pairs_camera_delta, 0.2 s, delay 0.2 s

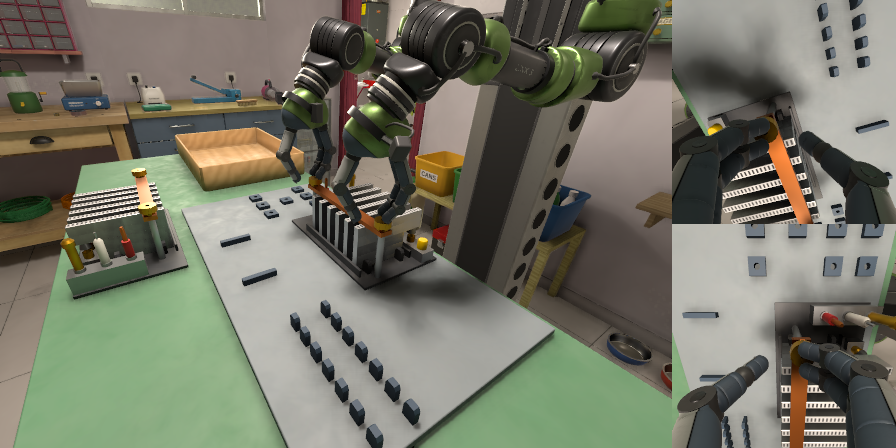R -58 -103 619, -2 88 47, 79 -27 55, 29, tips 0 -24 146, 12 22 146, -12 22 146. L 53 -19 469, -2 88 47, -99 6 -15, 28, tips 0 23 146, 12 -22 146, -12 -22 146. Base. Camera 348, 2 -88 -47

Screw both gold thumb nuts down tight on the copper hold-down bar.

R: position x=-3 y=-4 z=+21 rotation rx=-0.9 ry=+51.6 rz=+27.4 grip=+1 thumb thumb_x=+0 thumb_y=+0 thumb_z=+0 index index_x=+0 index_y=+1 index_z=+1 middle middle_x=+0 middle_y=+1 middle_z=+1 | L: position x=+6 y=-3 z=+19 rotation rx=-0.9 ry=+49.6 rz=+26.7 grip=+1 thumb thumb_x=+0 thumb_y=+0 thumb_z=+0 index index_x=+0 index_y=-1 index_z=+1 middle middle_x=+0 middle_y=-2 middle_z=+1 | base forward=+0 left=+0 turn_left=+0.0
